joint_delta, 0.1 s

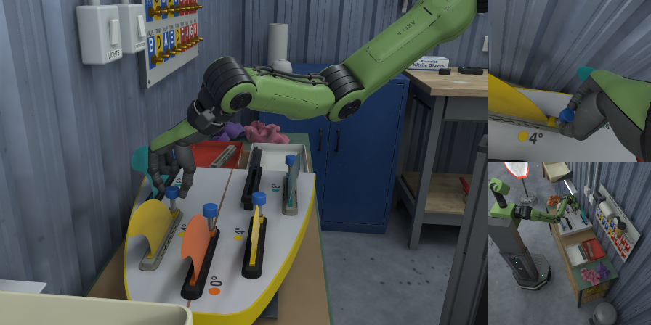R joints 29 38 73 -89 63, 533 -548 158, 0 0 -100, 20 -98 0, 14, tips 16 28 124, 15 69 125, 6 45 70, -10 41 62. Torso joints 778. Base. Camera 1046 -50 485, -77 -52 -36, -56 83 1

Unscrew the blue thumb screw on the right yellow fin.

R500500500500500486t499511498i502488498m500500500r500500500 B500500500
